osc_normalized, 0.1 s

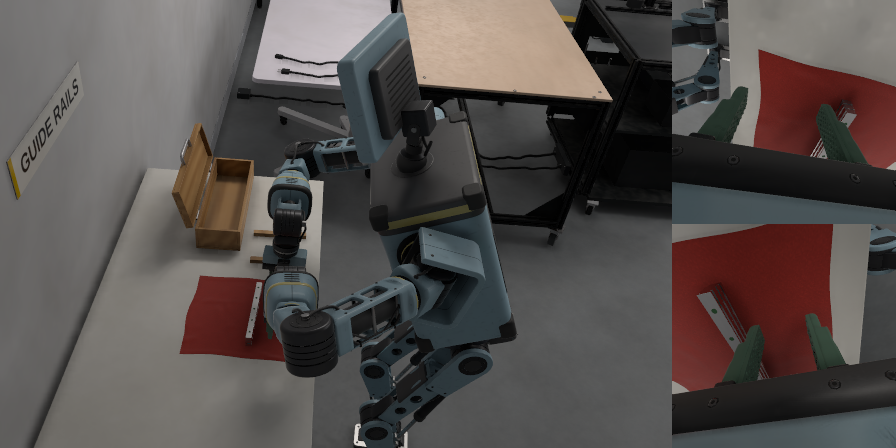R 376 8 59, 2 15 -99, -100 1 -1, 44. L 347 183 80, 0 -11 -99, 100 -1 1, 72. Base. Camera 291 1263 1331, -2 -77 -63, -100 -4 8

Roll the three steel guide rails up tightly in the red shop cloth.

[-0.057, -0.043, -0.002, 0.036, -0.008, 0.000, 0.05, -0.013, -0.068, -0.042, -0.002, -0.004, 0.001, 0.08, 0.000, 0.000, 0.000]
